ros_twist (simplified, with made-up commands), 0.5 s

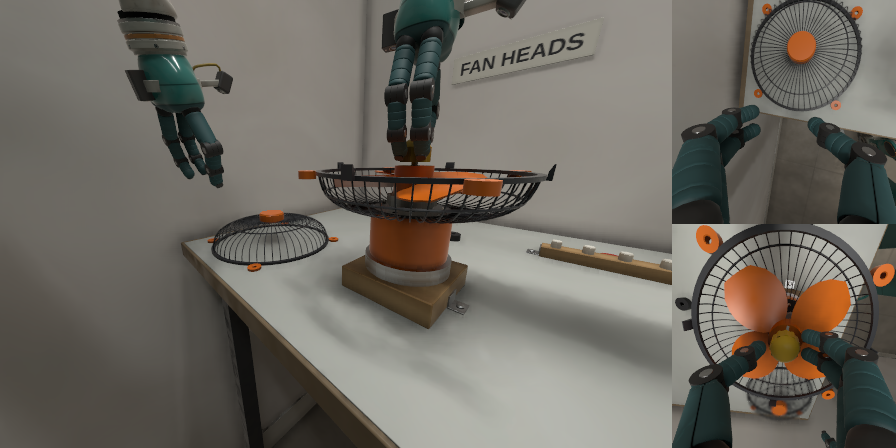R 476 5 181, 0 -1 -100, -96 29 0, 39, tips 0 -29 146, 12 27 147, -12 27 147. L 485 318 147, 31 6 -95, -38 -90 -18, 53, tips 0 35 145, 12 -35 147, -12 -34 146. Base. Head 15 16. Camera 190 24 164, 93 25 -27, 26 -97 0

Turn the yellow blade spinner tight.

right_twist: {linear: {x: 0.000, y: 0.002, z: 0.002}, angular: {x: -0.01, y: -0.01, z: 1.63}}
right_gripper: {position: 0.039}
right_thumb: {thumb_x: 0.000, thumb_y: 0.000, thumb_z: 0.000}
right_index: {index_x: 0.000, index_y: 0.000, index_z: 0.000}
right_middle: {middle_x: 0.000, middle_y: 0.000, middle_z: 0.000}
left_twist: {linear: {x: 0.000, y: 0.000, z: 0.000}, angular: {x: 0.00, y: 0.00, z: 0.00}}
left_gripper: {position: 0.054}
left_thumb: {thumb_x: 0.000, thumb_y: 0.000, thumb_z: 0.000}
left_index: {index_x: 0.000, index_y: 0.000, index_z: 0.000}
left_middle: {middle_x: 0.000, middle_y: 0.000, middle_z: 0.000}
cmd_vel: {linear: {x: 0.000, y: 0.000}, angular: {z: 0.000}}
head: {pan: 0.00, tilt: 0.00}
